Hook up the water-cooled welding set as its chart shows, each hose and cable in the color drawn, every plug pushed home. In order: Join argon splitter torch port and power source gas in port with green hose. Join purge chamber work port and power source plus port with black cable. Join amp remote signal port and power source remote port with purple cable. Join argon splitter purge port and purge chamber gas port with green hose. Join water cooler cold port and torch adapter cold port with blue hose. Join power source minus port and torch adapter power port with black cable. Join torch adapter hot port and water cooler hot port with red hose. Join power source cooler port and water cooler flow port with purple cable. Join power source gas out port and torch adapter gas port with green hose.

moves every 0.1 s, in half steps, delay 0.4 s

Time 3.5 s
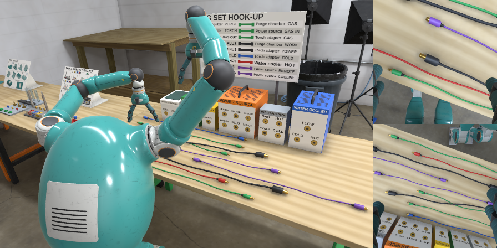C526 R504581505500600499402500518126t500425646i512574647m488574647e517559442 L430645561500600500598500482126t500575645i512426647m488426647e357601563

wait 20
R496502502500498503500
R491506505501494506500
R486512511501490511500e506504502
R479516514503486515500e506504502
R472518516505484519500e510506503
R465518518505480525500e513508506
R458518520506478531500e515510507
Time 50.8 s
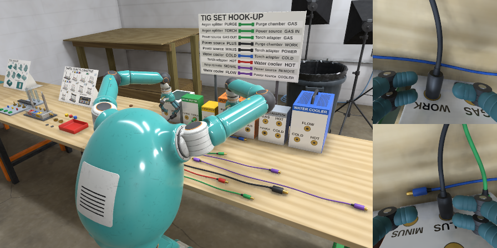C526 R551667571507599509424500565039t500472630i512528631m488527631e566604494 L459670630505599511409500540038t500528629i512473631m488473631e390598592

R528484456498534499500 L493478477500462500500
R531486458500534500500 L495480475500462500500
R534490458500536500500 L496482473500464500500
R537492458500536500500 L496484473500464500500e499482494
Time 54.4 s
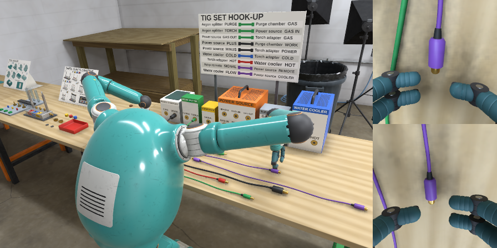C526 R586684494511599494548500587032t500475630i512524631m488524631e574600428 L426689586490599506450500413032t500525629i512476630m488476630e366597585

R485500509 L519500490
L507500495
hold
hold
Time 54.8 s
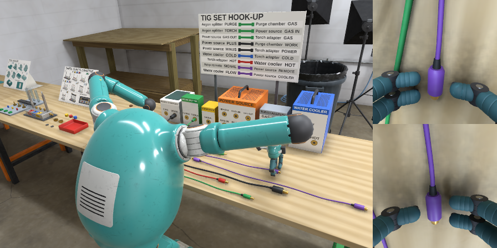C526 R584692495511599494548500588032t500475630i512524631m488524631e575602430 L432692582489599506450500413032t500526629i512476630m488476630e374598588

R499502502t500506500i500496500m500496500 Lt500495500i500504500m500504500
R497504503t500507500i500495500m500495500 L500502503t500494500m500505500
Ri500495500m500495500 Li500505500
Ri500495500m500495500 L502502501t500497500i500505500m500505500
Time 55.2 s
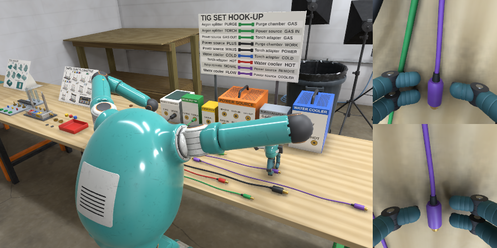C526 R582692496511599494548500588032t500475630i512524631m488524631e575602431 L435692580490599506450500413032t500526629i512476630m488476630e377598589

Rt500502500i500495500m500495500 Lt500498500i500505500m500505500
Ri500495500m500495500 Lt500498500i500505500m500505500
Rt500503500i500495500m500495500 Lt500497500i500505500m500505500
Rt500503500i500495500m500495500 Lt500497500i500505500m500505500
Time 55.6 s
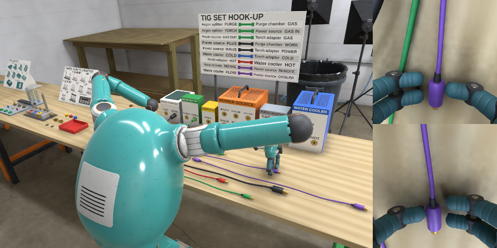C526 R582692496511599494548500588021t500481630i512519631m488519631e575602432 L435692581490599506450500413023t500520629i512480630m488481630e377598589

Rt500504500i500495500m500495500 Lt500496500i500505500m500505500
Rt500499500i500495500m500501500 Lt500501500i500505500m500499500
Rt500498499i500495499m500501499 Lt500500499i500499500m500501499
Rt500504497i500497498m500496498 Lt500493496i500504498m500506497
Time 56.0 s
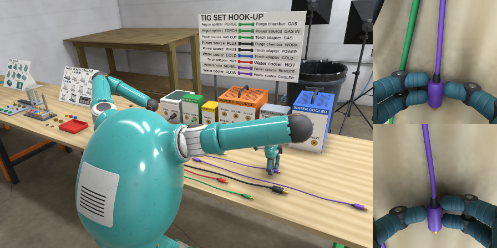C526 R582692496511599494548500588014t500483630i512514631m488514631e575602432 L435692581490599506450500413015t500518630i512486630m488486630e377598589

Rt500512493i500494495m500490495 Lt500486492i500508495m500511494
Rt500513493i500494495 Lt500485491i500511493m500512493
Ri500492495m500491496 Lt500486491i500512493m500513493
Rt500512493i500491494m500490495 Lt500486492
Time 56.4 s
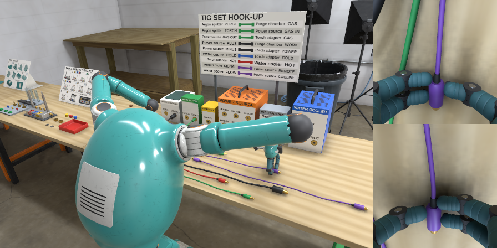C526 R582692496511599494548500588013t500482630i512510631m488514631e575602432 L435692581490599506450500413013t500518630i512488631m488487631e377598589

R498498499t500513493i500490494m500489495 L500496500
R496482499 L501474496
R493462499t500513492m500488494 L503446493
R490444500500496500500i500489493 L506428492500506500500e489464486
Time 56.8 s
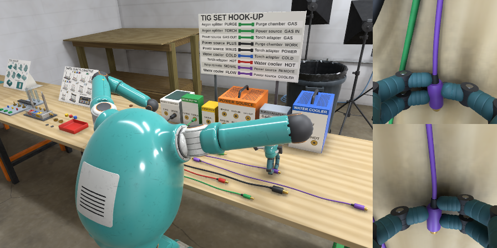C526 R582692496511599494548500588010t500484629i512510631m488512630e575602432 L435692581490599506450500413009t500515628i512489630m488488630e377598589

R490432502500492500500t500514491 L508422493500514500500e490462484
R489432504500484500500m500487493 L509424495499526502500e491466485
R489436507500476500500 L511430496499534502500
R491436508500472500500i500488492 L513432497502536501500
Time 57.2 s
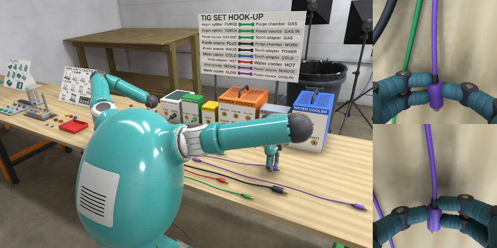C526 R581687496511599494548500588010t500485629i512510631m488512631e575601430 L436684580490599506450500414009t500515628i512489630m488488630e375596588

R490436510500470500500t500515491m500486492 L513432497502536501500
R490438510497470500500t500515490 L515432497500536500500
R490438510497470500500i500487492 L517434495499536502500
R488440511500472500500 L519438495499536502500
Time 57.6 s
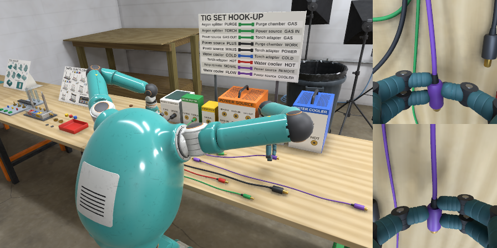C526 R578672497512599496535499594010t500485629i512510631m488512631e573598427 L438668579491599508433500426009t500515628i512489630m488488630e373589585

R486444511500472500500t500516489i500487491m500485491 L526444493500536500500
R481448513500472500500 L530448491500536500500e521474494
R479450516500470500500 L534452489500536500500
R476454520500470500500 L540458486500536500500
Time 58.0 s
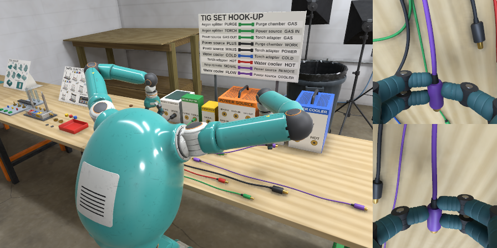C526 R576658499512599498513500599009t500485629i512510631m488512630e572596426 L441654578493599511416500446009t500515628i512489630m488488630e372584583

R472458521500472500500e502486523 L545462485500536500500
R467464525499472502500 L549468483500536500500
R464466528500470500500 L554472482500536500500
R462472528500470500500 L558476480500536500500
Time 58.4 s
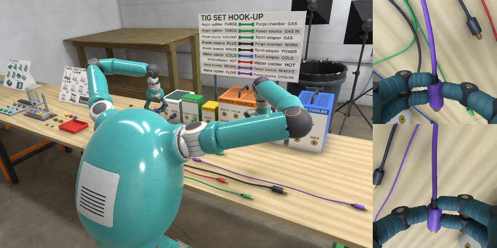C526 R572647503513599502492500600009t500485629i512510631m488512630e572595427 L448643576497599512404500471009t500515628i512489630m488488630e376579582

R459474531500472500500 L562476478500536500500
R454478535500472500500 L562478478500536500500
R451482535500472500500 L562480478498536499500e555488496
R450482536499470502500 L560482480498536499500e555490493
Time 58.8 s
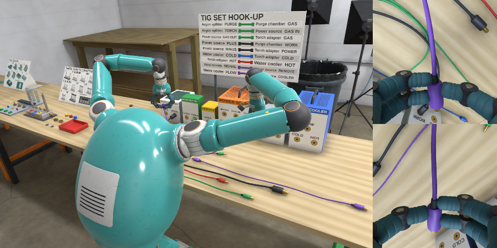C526 R565639508512599504470500595009t500485629i512510631m488512630e573592432 L459636572500599513400500498009t500515628i512489630m488488630e386576582

R450482536499470502500e498482547 L559484481500536500500e553494494
R450482536502472501500 L557492487500536500500e551502498
R451482538502472501500 L552502493501534498500e544506500
R453486536500470500500 L549518503501526498500e539514503
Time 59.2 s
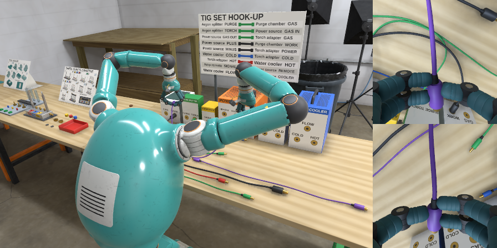C526 R555635516511599506450500587009t500485629i512510631m488512630e574590441 L473631567503599512403500525009t500515628i512489630m488488630e398573582

R453486536500470500500 L550534515501518498500e539522506
R458492536502472501500 L546556529501512498500e535532511
R467498538502472501500 L541574541501508498500e526540516
R475508537500476500500t500516490 L535586549501506498500t500485491i500513493m500514493e526550519
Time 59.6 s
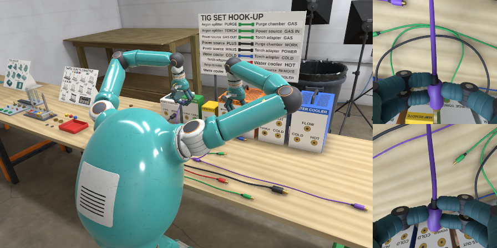C526 R544631524509599508433500574009t500485629i512510631m488512630e573586452 L485630565506599511413500549009t500515628i512489630m488488630e410573581

R483518540500482500500 L534588551503506497500t500484490m500515492e522550518
R495536545500490500500 L531586551503506497500e523546513
R508552548 L529586550i500514492
R519560546 L529590544501504498500
